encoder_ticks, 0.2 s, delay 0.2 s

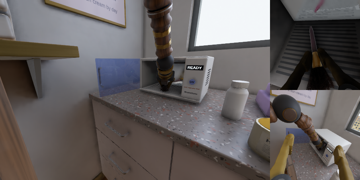R joints 122 34 78 134 11 32 110, 385 83 339, 45 89 -7, 89 -46 -5, 100. L joints 118 0 -13 78 54 9 -31, 685 379 46, 67 33 -66, 45 -90 0, 14. Torso joints 300. Camera 150 69 190, 65 71 -28, 74 -68 -1
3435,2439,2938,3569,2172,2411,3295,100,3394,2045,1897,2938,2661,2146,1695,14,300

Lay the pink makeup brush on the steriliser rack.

3435,2439,2938,3569,2172,2411,3295,100,3395,2041,1891,2938,2667,2140,1696,55,300
